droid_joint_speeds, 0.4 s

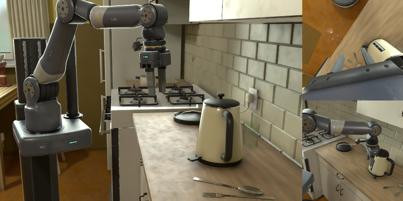R joints -28 39 50 0 87 -4, 555 261 252, 6 4 -100, -53 85 0, 55. Torso joints 519. Camera 1430 -225 446, -86 46 -22, 47 88 0

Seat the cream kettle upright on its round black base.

[0.06, 0.26, -0.30, 0.40, -0.06, 0.50, 0.50, 0.000]
